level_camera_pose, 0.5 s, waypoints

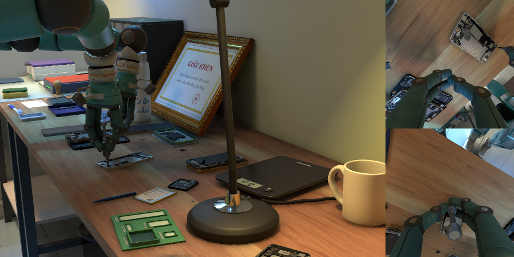R -203 328 1164, 1 100 0, -83 1 56, 4, tips 0 -11 145, 12 10 146, -12 11 145. L -202 335 1324, -20 95 -24, -33 -29 -90, 0, tips 0 4 144, 12 -4 146, -12 -5 146. Base. Camera 391, -1 25 97, 100 2 0
R449582541501600500417501556004t500500500i500500500m500500500 L450584581480595476467471410000t500500500i500500500m500500500 B500500500

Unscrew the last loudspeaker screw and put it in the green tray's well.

R449581541501600500417501556000t500520490i500484492m500483492 Lt500498500i500502500m500501500
